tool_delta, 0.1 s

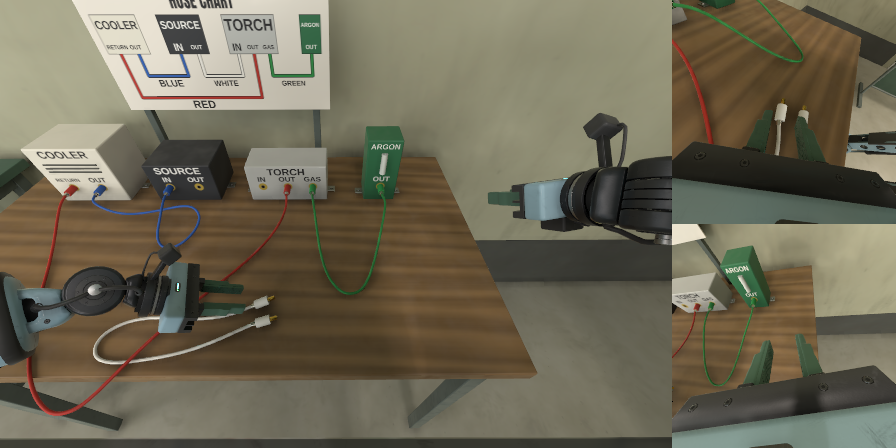R 290 302 357, -16 63 76, 98 0 21, 32. L -191 478 262, 79 56 25, 31 -1 -95, 32. Base. Head 0 46. Camera 1381, 0 72 69, 100 0 0

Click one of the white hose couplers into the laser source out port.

R500500500 L498498526499502501500 B500500500
